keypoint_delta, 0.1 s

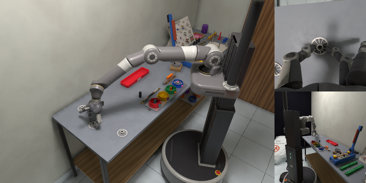R -306 1115 1058, -19 97 -14, -66 -2 75, 35, tips 0 -31 176, 30 125 157, 0 28 178, -30 125 157. Base. Camera 1949, 0 62 78, 100 0 0

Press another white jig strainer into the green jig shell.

R499504500494499507506500493t500505500i500500500m500495500r500500500 B500500500
